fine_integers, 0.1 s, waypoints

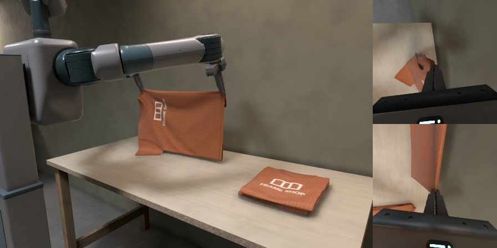R 812 -315 395, 43 0 -90, 90 0 43, 4. L 813 321 394, 42 0 -91, 91 0 42, 3. Base. Camera -419 -1070 503, 76 62 -19, 63 -78 -3
81220,-31501,39537,19763,19806,4439,367,81302,32081,39358,19818,19818,4380,345,0,0,0

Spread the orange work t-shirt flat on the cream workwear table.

83109,-31625,43385,19591,19634,4663,240,83126,32053,43248,19639,19655,4627,244,51,2,-2
